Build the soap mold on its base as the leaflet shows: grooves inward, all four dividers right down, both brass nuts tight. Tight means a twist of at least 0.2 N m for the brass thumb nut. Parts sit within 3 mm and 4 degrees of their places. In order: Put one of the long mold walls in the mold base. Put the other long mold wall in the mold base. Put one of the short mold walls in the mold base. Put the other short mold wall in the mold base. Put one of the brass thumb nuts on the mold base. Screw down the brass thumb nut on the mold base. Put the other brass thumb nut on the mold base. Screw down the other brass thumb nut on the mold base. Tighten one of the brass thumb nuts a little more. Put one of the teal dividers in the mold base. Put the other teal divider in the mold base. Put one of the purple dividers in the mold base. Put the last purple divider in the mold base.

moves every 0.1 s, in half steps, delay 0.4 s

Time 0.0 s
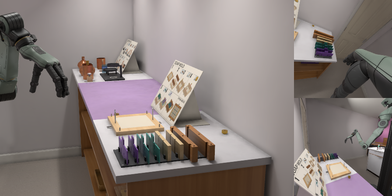C513 R413565575500600500592500462115t519487648i527625649m505626650r484626645e352574626

hold
R500494500
R500482500e500482500
R500466500e500464502
R500454500e500456498
R500450502e504456496
R500454500e502458498
R500460500e500460500
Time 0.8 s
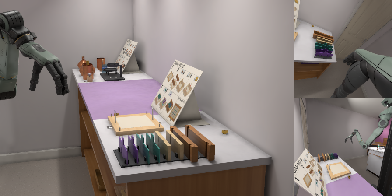C513 R413561575500600500592500462115t519487648i527625649m505626650r484626645e352572626

R500460500e500460500
R500466500e498462504
R500480500e495474508
hold
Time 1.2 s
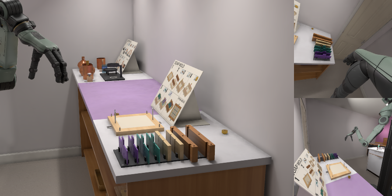C513 R413551575500600500592500462115t519487648i527625649m505626650r484626645e353562625

hold
R500500500
hold
hold
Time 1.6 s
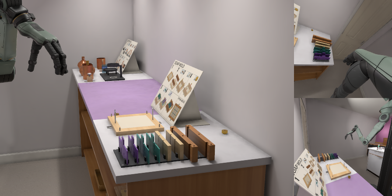C513 R413545575500600500592500462115t519487648i527625649m505626650r484626645e352555626

B501500498
B503500492
B507500483
B511500474
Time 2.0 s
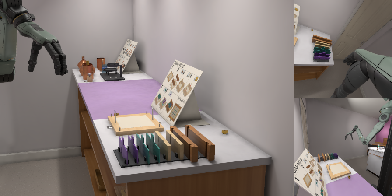C513 R413545575500600500592500462115t519487648i527625649m505626650r484626645e352555626

R502502496 B514500466
B516499459
B519499453
B522499448
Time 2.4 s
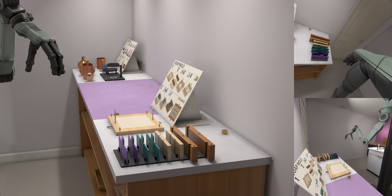C513 R411545571500600500591500458115t519487648i527625649m505626650r484626645e352555625

R498500498 B523499443
R500500498 B525499439
B526498437
B527498434
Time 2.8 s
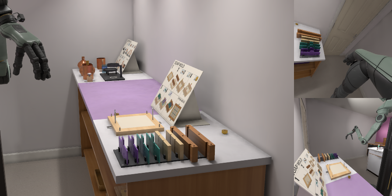C513 R403545554500600500585500447115t519487648i527625649m505626650r484626645e352555616

B527498436
B527498437
B525498438
B524498441
